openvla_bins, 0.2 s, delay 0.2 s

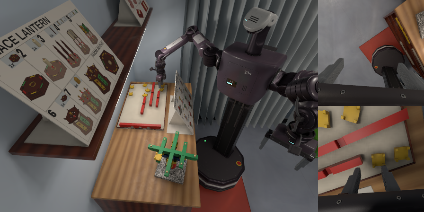R 17 -183 1516, 3 73 69, 37 -65 67, 41. L 435 180 621, 3 72 69, -71 -47 52, 110. Base. Camera 1806, -3 -72 -69

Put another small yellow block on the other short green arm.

129 129 134 128 128 128 96 128 128 128 128 128 128 255 128 128 128
